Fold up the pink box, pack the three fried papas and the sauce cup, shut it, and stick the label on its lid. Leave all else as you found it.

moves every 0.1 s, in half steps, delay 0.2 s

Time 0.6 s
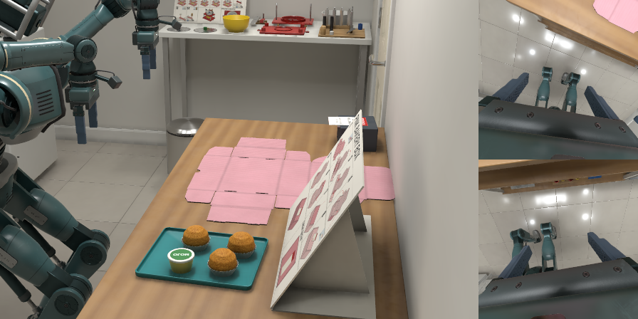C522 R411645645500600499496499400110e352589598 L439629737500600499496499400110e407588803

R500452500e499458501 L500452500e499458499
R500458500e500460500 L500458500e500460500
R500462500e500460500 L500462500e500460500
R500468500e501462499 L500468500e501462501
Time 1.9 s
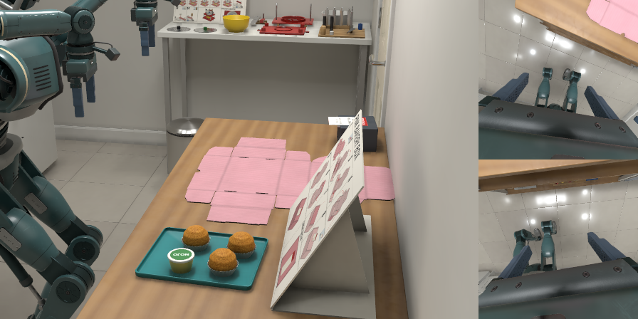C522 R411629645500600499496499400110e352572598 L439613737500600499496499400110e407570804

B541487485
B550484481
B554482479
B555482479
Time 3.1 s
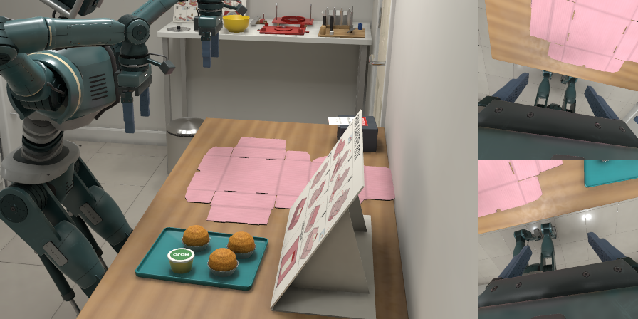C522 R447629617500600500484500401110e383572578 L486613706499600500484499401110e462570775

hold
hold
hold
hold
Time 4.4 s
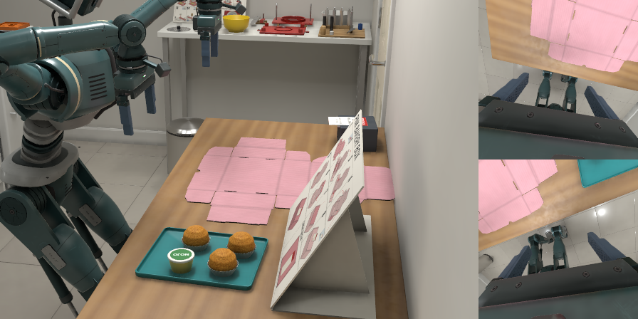C522 R450627610508599513461516409110e376582573 L486613706500600499484499401110e462570776

R530508449537544496500
R533516452540546499500e496584477
R538526458542544502500
R543536467546540507500e519592483
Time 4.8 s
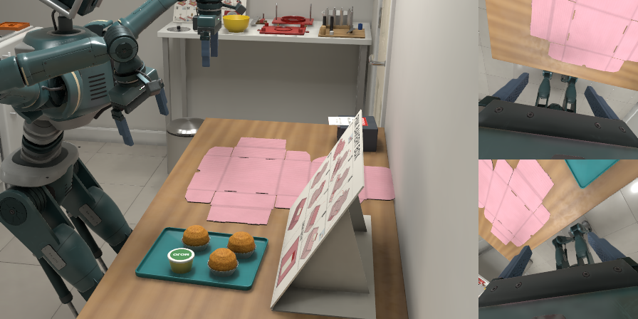C522 R455627601518593532438536430110e374595568 L486613706500600499484499401110e462570776

R551546479548536511500e538598488
R560552495547530517500e553592493
R569556514544524522500e569588503
R577552536541518525500e582578510
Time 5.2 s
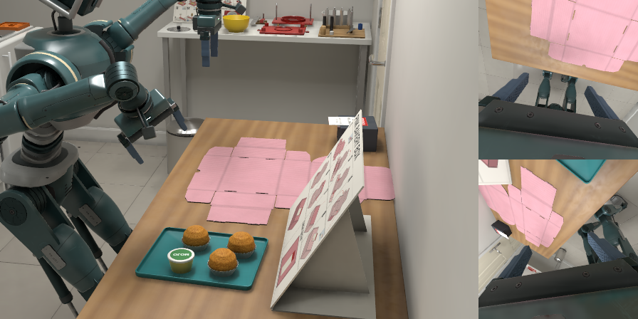C522 R464635593527578556420550469110e378615564 L486613706500600499484499401110e462570776

R582552553535514530500e591562518
R582546569528508531500e601546526
R582538583521504532500e604532533
R580532592515500532500e608518540
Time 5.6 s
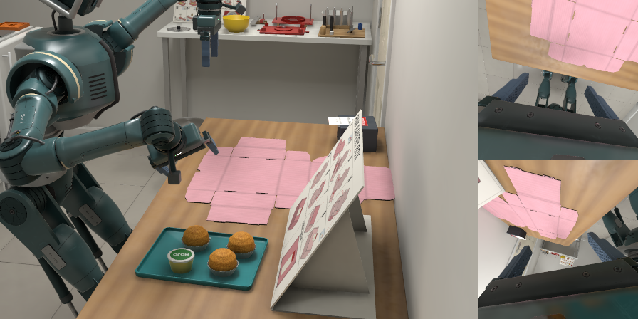C522 R483648602521561576406535498110e402635568 L486613706500600499484499401110e462570776

R574524598507498532500e605504546
R565516600498498528500e599488548
R558508598491498526500e592478552
R551502591487498525500e583468554
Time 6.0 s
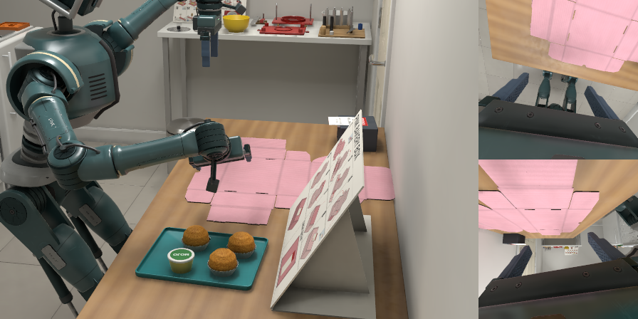C522 R500655623506558582401511499110e425636578 L486613706500600499484499401110e462570776

R543500582485498522500e576462555
R536496570481500517500e562460552
R530494561479502513500e551460548
R525492550481502509500e541462543
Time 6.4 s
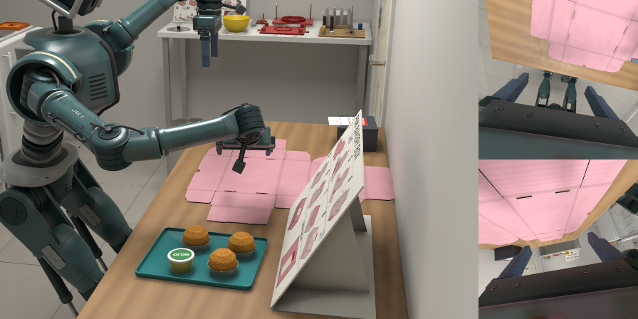C522 R510655640494564577400494497110e439630588 L486613706500600499484499401110e462570776

R520492541483502507500e532466539
R517494531484502506500e525472534
R513494523487502503500e518478527
R508496515493502501500e509484513
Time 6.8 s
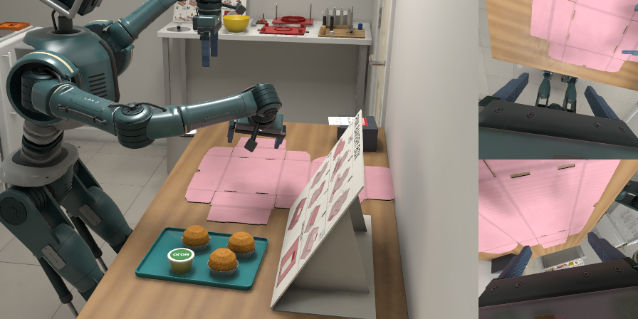C522 R515654652489574567401485500110e449622598 L486613706500600499484499401110e462570776

R505496506497502500500e502494506
Re503498503
hold
hold
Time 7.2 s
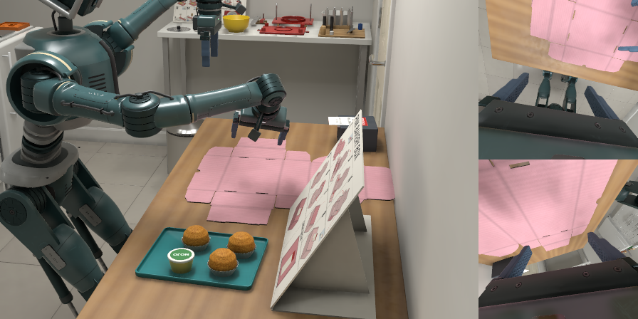C522 R517653655488578562401483502110e452619602 L486613706500600499484499401110e462570776

hold
R500512506499500499460 L492518497497488497460
R501526513499500499460 L484536491493474495460
R501536516499502499460 L479544489493468495461
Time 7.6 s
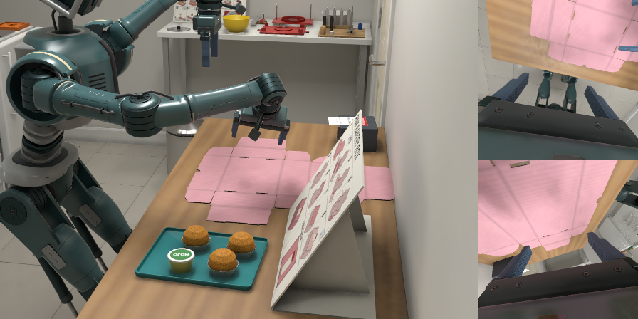C522 R517654656489578561401484503107e452619602 L485614706501600499487499401105e462570776

R502538517500502497460 L479546489493466495500
R502538517500502497460 L478548490492464494500
R503540519500502497460 L478546490490464495500
R503540519500502497460 L478546490490466495500e493494504
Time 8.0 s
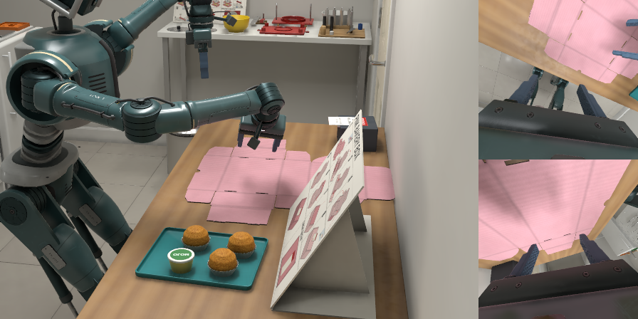C522 R518661659490578561401485504076e452622602 L481623704505600495510494401074e462571778

R502542517500502497460 L479546489492466494500
R501542516499502499460 L478546490492466494500
R501540513499502499460 L478546490493466495500
R502536511499500499465 L479548492493464495500
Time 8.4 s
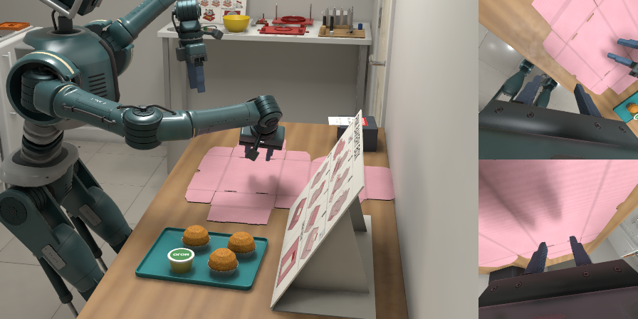C522 R518670663493579561401487505040e452626603 L476633701511599490536487407066e460570780

R501532507 L479548489492464494500
R501528504 L478546490492466494500e496486477
R500522503 L479546492492466494500e495484470
R501516501 L479546492492464494500e498484464
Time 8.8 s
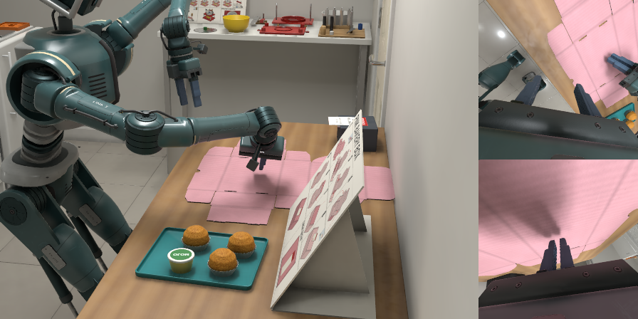C522 R518678665493579561401488505000e452631605 L471645699519597489560479423066e460568775

R501514501 L479546492490464495500e500486457
L479546492492464497500
L479546492493464495500
L479548492492466494500
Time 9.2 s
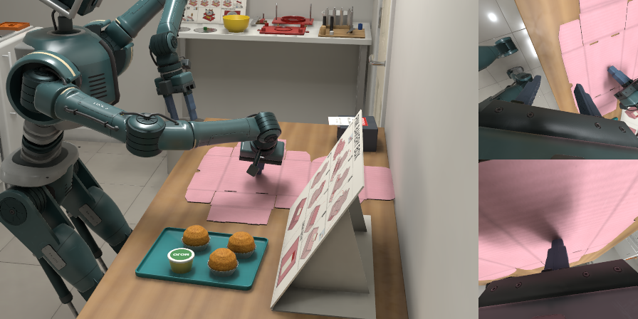C522 R519681665493579561401488505000e452632606 L466656696526596489578472444066e460565766

L479548492492466494500
L479546492492464494500
L479546492492464494500e500508428
L483554493493468495500e506520428
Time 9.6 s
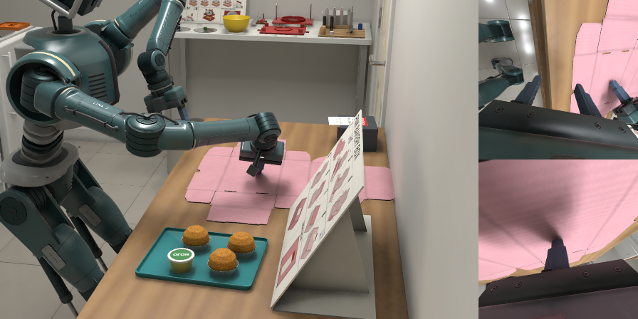C522 R519681665493579561401488505000e452632606 L462665695532594491587467464066e461564755

L489560494495476497500e514532434
L496556496496486498500
L500550500
L503532500500500500500
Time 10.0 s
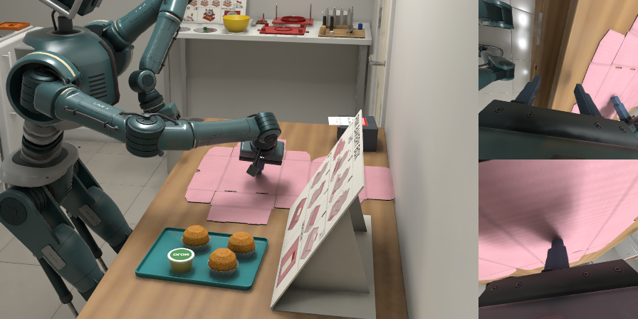C522 R519681665493579561401488505000e452632606 L459679693537593494592462486066e464571738

L501514499
hold
hold
hold
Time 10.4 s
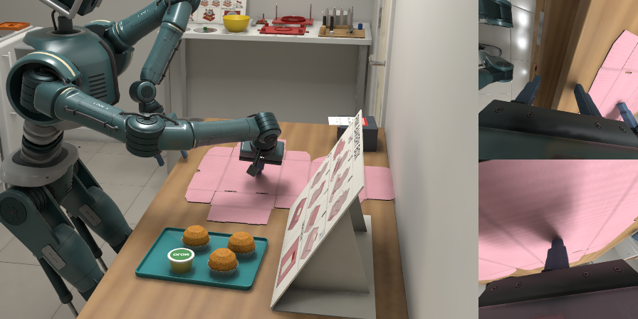C522 R519681665493579561401488505000e452632606 L459683693537593494591462486066e465574735

R491506505501498504500
R480508510501494510500
R462508520501490513500
R449508530502490514500
R439508533502490514500
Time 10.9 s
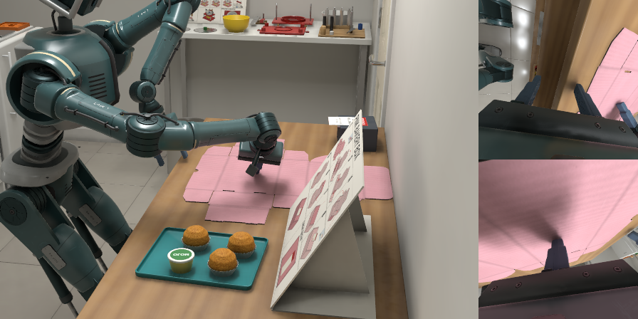C522 R516681666489578561401484503000e452632606 L459683693537593494592462486066e465574735

R434508534502490514500
R436508533502490514500
R442508531501490516500
R455508524501488516500
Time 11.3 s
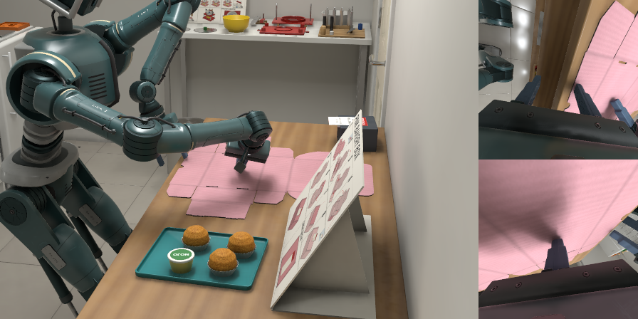C522 R503680674477575562403475495000e450634604 L459683693537593494592462486066e465574735

R468506518501490513500
R481506509500494508500
hold
hold
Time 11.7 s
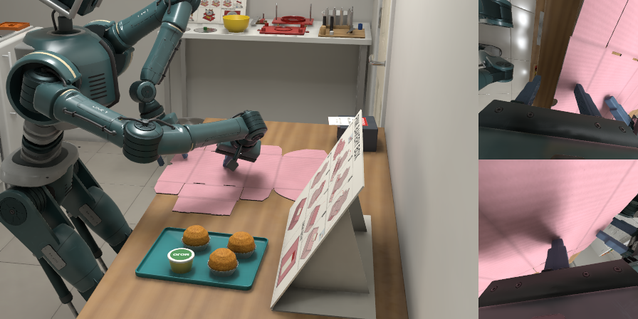C522 R497680678468573560406467489000e451635605 L459683693537593494592462486066e465574735

hold
R496508501501500501500 L524498500500502500500
R496510504501502501500 L545496500
R497512503 L541496501500502500500
L526496499
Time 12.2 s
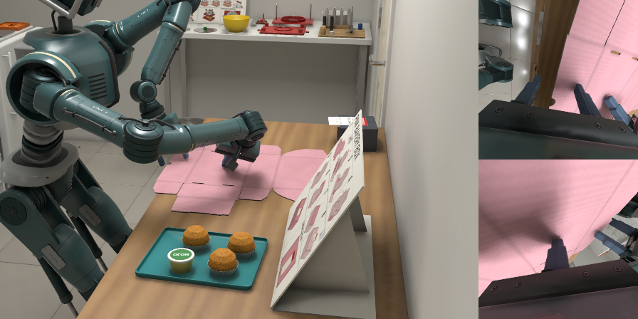C522 R496680678468573561406467489000e451635605 L461683693537593494591462485066e466574737

L511492498
L509486498e491486502
L509484498
L510482496
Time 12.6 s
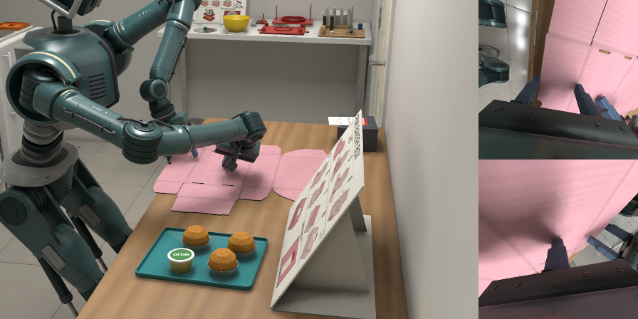C522 R496680678468572561406467490000e451636605 L467682693537593494592463484067e466574740

L512476495
L512472495499500499469
L503474497
R494512502 L496478498
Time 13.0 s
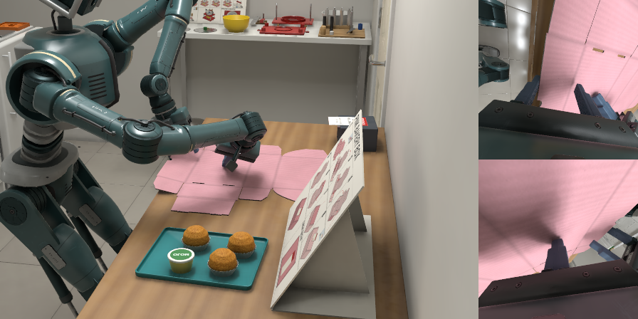C522 R497680678468572561406467490000e451635605 L467678693536593494592463484067e464570742

L503474497
L517468495
L529466493499498499500
L539468492496498498500
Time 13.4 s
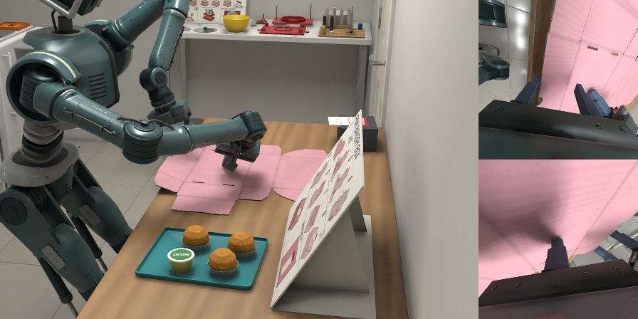C522 R497680678468572562406467490000e451635605 L467673693537593494591463484067e463567745

L546474491493500498500
L547478493490500498500e500498533
L547486493489498499500e503504530
L550492493490498501500e508510527
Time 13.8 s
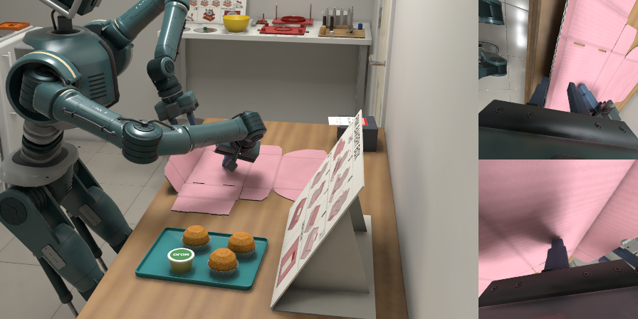C522 R497680678469572561406468490000e450635605 L473666692536593491592463485037e462566752

L550498493490500501500
L550506493492500500500
L547514493492500500500
L542520492492500500500
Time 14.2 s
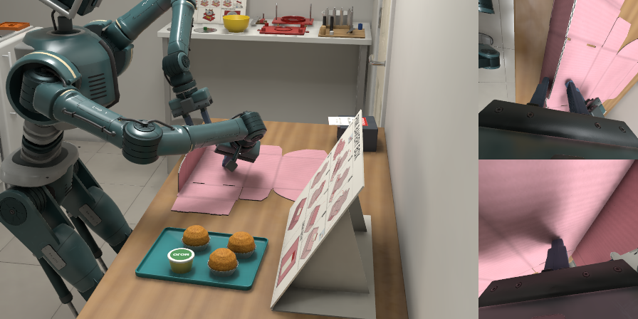C522 R497680678469572561406468490000e450636605 L483664690535592484592463488036e464568758

L534522494e521532508
L529524493e525538507
L523524496e520532501
L519522497
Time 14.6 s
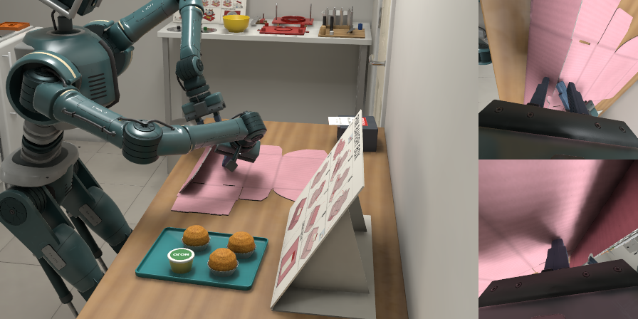C522 R497680678469572561406468490000e450636605 L492668689534592480592463490036e469576761

L516520497
L511516498500500500500
L497502500504500504500
L480486502509500508519
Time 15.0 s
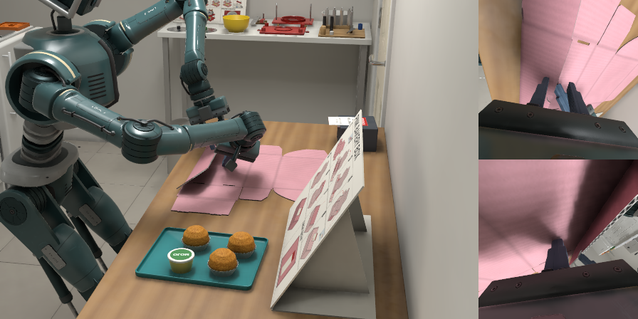C522 R497680678469573561406468490000e450636605 L494670689534592480593464490037e470578761

L469478504512502511500
R496510501 L461478505513502512500
R494500500 L456494507516502512500
R493486493496500501540 L451506509521500511500
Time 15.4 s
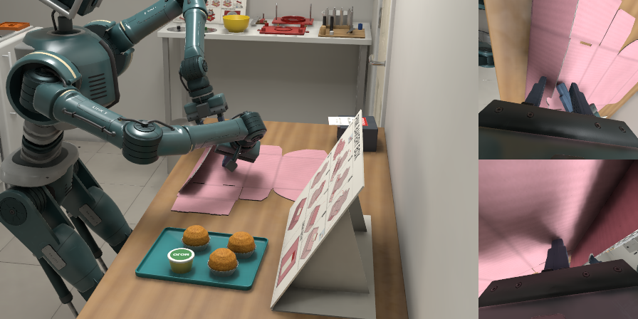C522 R497680678468572561406467490000e451636605 L489666689527595486595471487055e469575760

R494470466485502498540 L465512515519500510500
R494458436474502491540e490442461 L480512520515500511500
R486456424469502490540e479440452 L487512525515498511500
R480456424467504490537 L489510526515498511500
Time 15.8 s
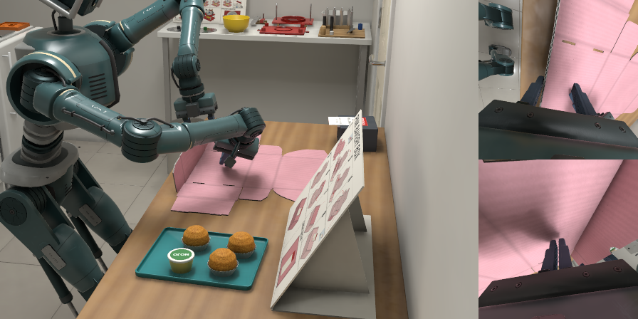C522 R495676672470577556405468493014e449629599 L481667692519598500597481483056e469575756

R473460430467504490500 L489510526515498511500
R465464437468502491500 L490512528515498511500
R458466441468502491500 L491510529514498509500
R455466441467504490500 L494508532514498509500e499502499
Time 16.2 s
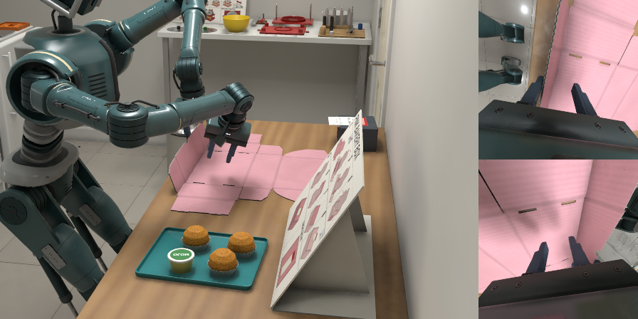C522 R490667657478591535403476503050e443618590 L478670698510599511598492483056e470577755

R454466442467504490500 L498508540512500508500
R452470446468502491500 L500506543507500505500
R452480455466502492500 L503506548
R450492464466504492500e480474486 L506506551
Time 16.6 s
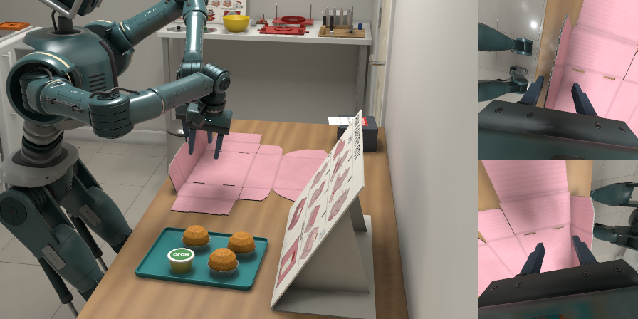C522 R482660645486598515402484510055e437612584 L477672704504598519599499483056e470577756

R449508476467504490500e486480491 L507504550
R450526486469502490500e496490498 L507504547e497510548
R461550495479502495500 L508504542e501524552
R476566503487502498500 L508502536e503528551
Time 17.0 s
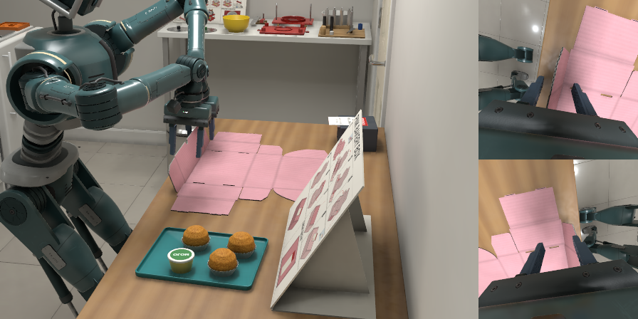C522 R469659637495599488401497515055e432606581 L478673716504598520599500483056e469578768

R488566505 L505502527e502524538
R497554505 L503502521e501518528
R500530503 L501502513e501510516
R500510503
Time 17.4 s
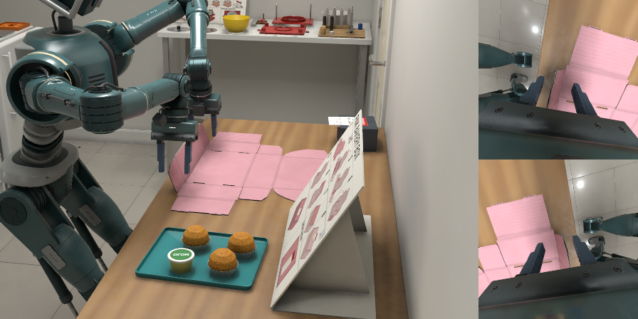C522 R465670637497598479401500517055e434610581 L479673723504598520599500483056e469582776

L500500500
R500500500500500500460 L500500500500500500460
R500500500500500500460 L500500500500500500460
R500500500500500500460 L500500500500500500460
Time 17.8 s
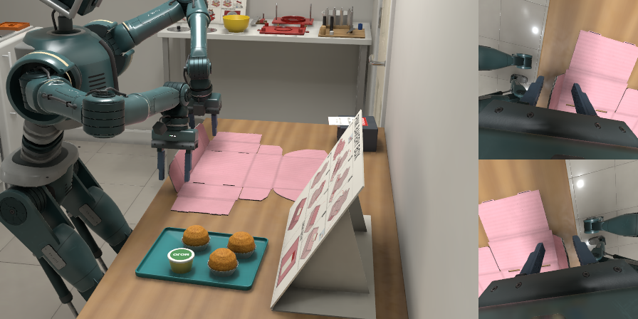C522 R465674637496598479401500517055e434612582 L479674725504598520599500483056e469583778

R500500500500500500460 L501500499500500500460
R500500500500500500467 L501500499500500500464
L500500500
hold
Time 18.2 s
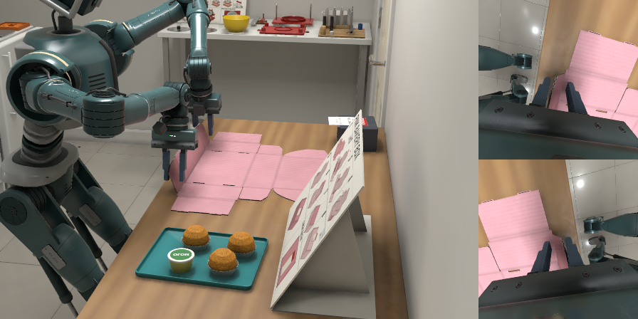C522 R465674637496598479401500517024e434612582 L480673725504598520599500483028e469583778

hold
R499502499
hold
hold
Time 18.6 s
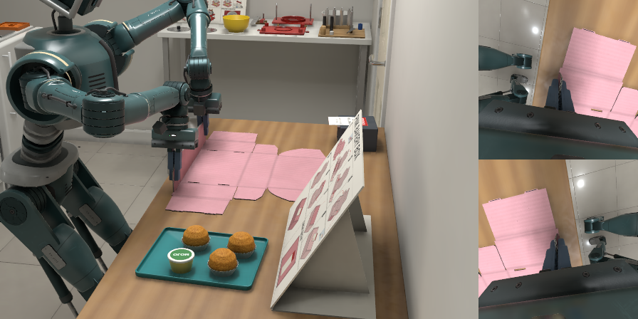C522 R465674637497598479401501517002e434612582 L480673725504598520599500483003e469583778

hold
R503502500500492500500 L504500502500508500500
R508502500500486500500 L510500502500516500500
R513502502500476500500 L514500501500526500500
R518502502500466500500 L517500498500534500500
R521502503500462500500 L517500498500538500500
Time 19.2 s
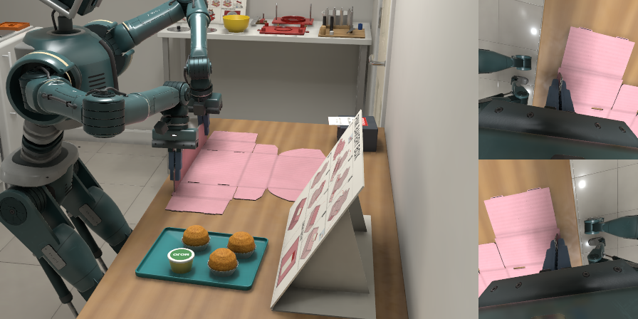C522 R466674638498598479401500512002e435612582 L481673725505598520597500478002e470583778

R522502504500462500500 L517500495500538500500
R521502505500462500500 L517500495500538500500
R522502507500462500500 L516500494500538500500
R521502508500462500500 L515500492500538500500
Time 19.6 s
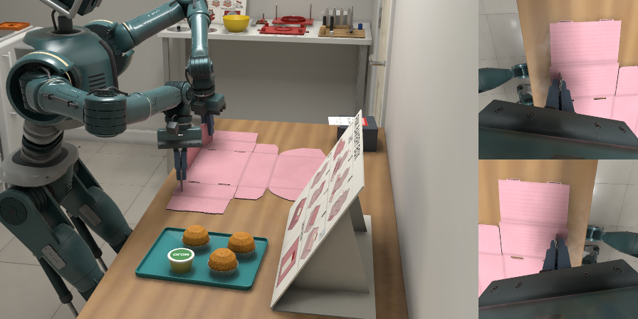C522 R470674638503598479401500485002e435612583 L484673724510598518588500452002e470585779

R519502510500462500500 L515500492500536500500e499498501
R521502511500460500500 L515500492500536500500
R519502512500460500500 L513500491500538500500
R519502512500462500500 L512502489500538500500
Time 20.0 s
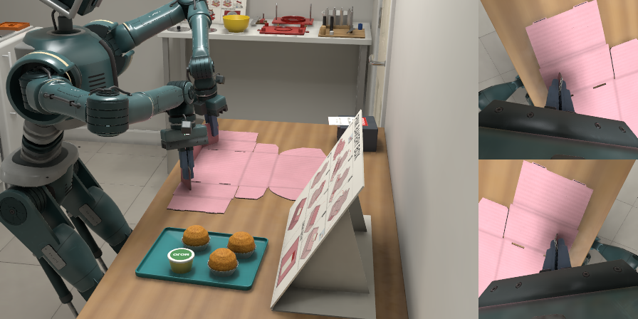C522 R474674640509598481410500457002e436612584 L487673722514598515571500430002e470585780

R518502514500462500500 L512500489500538500500
R516502515500462500500 L511500488499538499500
R516502515499462499500 L508500488499538499500
R515502516500462500500e505492506 L508500488500538500500
